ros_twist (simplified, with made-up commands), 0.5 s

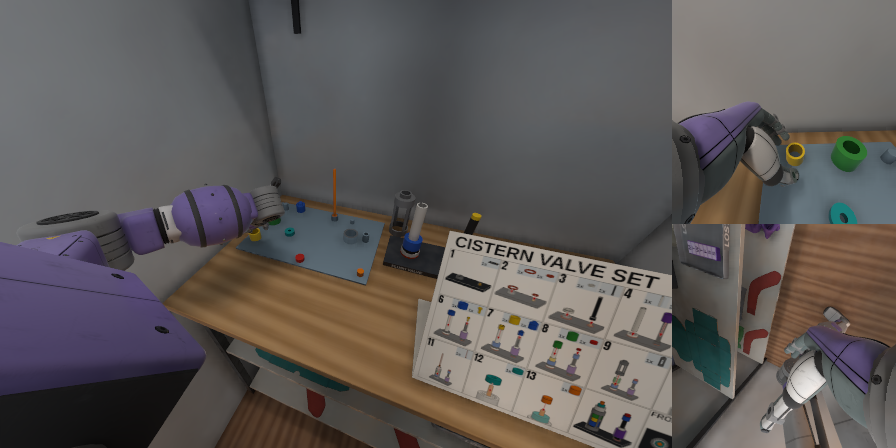R 140 -107 677, 11 99 -12, 17 -14 -97, 96, tips 15 -12 123, 21 106 124, 4 106 125, -13 107 122. L 464 575 902, 45 26 -85, 50 -86 0, 47, tips 15 -16 124, 24 -78 125, 6 -78 125, -10 -40 66. Base. Head 35 37. Camera 154 50 1337, 65 45 -61, 57 -82 0

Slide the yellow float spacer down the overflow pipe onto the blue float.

right_twist: {linear: {x: 0.000, y: 0.000, z: 0.000}, angular: {x: 0.00, y: 0.00, z: 0.00}}
right_gripper: {position: 0.096}
right_thumb: {thumb_x: 0.000, thumb_y: 0.000, thumb_z: 0.000}
right_index: {index_x: 0.000, index_y: 0.000, index_z: 0.000}
right_middle: {middle_x: 0.000, middle_y: 0.000, middle_z: 0.000}
right_ring: {ring_x: 0.000, ring_y: 0.000, ring_z: 0.000}
left_twist: {linear: {x: -0.018, y: 0.039, z: -0.014}, angular: {x: 0.01, y: -0.02, z: 0.06}}
left_gripper: {position: 0.046}
left_thumb: {thumb_x: 0.000, thumb_y: 0.000, thumb_z: 0.000}
left_index: {index_x: 0.000, index_y: 0.000, index_z: 0.000}
left_middle: {middle_x: 0.000, middle_y: 0.000, middle_z: 0.000}
left_ring: {ring_x: 0.000, ring_y: 0.000, ring_z: 0.000}
cmd_vel: {linear: {x: 0.000, y: 0.000}, angular: {z: 0.000}}
head: {pan: 0.00, tilt: 0.00}
